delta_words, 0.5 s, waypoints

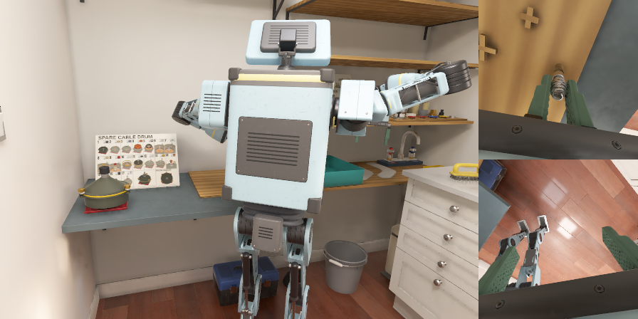R 598 242 1314, 0 100 0, 95 0 -31, 110. L 20 481 1468, 0 100 0, 36 0 -93, 20. Base. Camera 1359, 1 25 97, 100 -3 0

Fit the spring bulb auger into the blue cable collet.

R up 1 L left 47 up 79 near 1 close 11 B500500500
